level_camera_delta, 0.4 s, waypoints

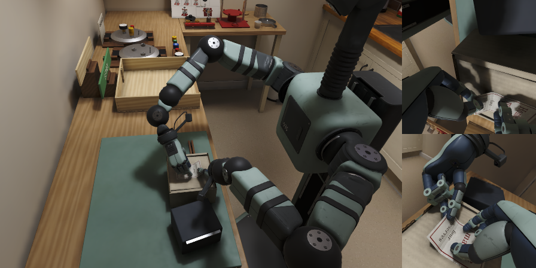R -8 667 586, 44 90 7, 16 0 -99, 13, tips 13 21 105, 13 58 105, 5 37 62, -8 34 56. L 34 662 579, -65 41 63, -69 -67 -27, 0, tips 15 -34 104, 16 -42 105, 6 -38 53, -9 -36 46. Base. Camera 1619, 3 66 75, 100 -5 0

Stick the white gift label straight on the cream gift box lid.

R500505499500500500501t499499499i500500500m499500500r500500500 L501500500500500500500t503488495i500511495m500500501r500500500 B500500500
